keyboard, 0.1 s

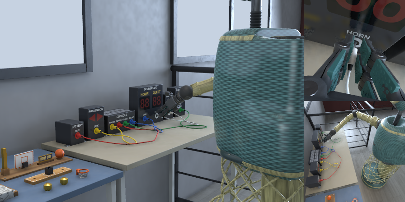R 59 447 2414, -62 61 48, 62 0 79, 14. Base. Camera 515, 0 15 99, 100 0 0

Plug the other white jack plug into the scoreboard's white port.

> x14
